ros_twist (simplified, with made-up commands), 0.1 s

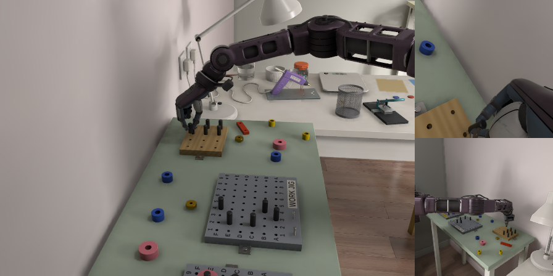R 651 -275 61, 0 0 -100, 91 42 0, 1, tips 12 29 104, 14 48 105, 5 37 59, -8 34 53, -17 33 47. Base. Camera 403 672 538, 18 -87 -47, -98 -19 -3

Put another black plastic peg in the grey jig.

twist: {linear: {x: -0.097, y: 0.148, z: 0.051}, angular: {x: 0.00, y: 0.00, z: 0.00}}
gripper: {position: 0.000}
thumb: {thumb_x: 0.000, thumb_y: 0.000, thumb_z: 0.000}
index: {index_x: 0.000, index_y: 0.000, index_z: 0.000}
middle: {middle_x: 0.000, middle_y: 0.001, middle_z: -0.015}
ring: {ring_x: 0.000, ring_y: 0.000, ring_z: 0.000}
little: {little_x: -0.003, little_y: -0.003, little_z: -0.019}
cmd_vel: {linear: {x: 0.000, y: 0.000}, angular: {z: 0.00}}
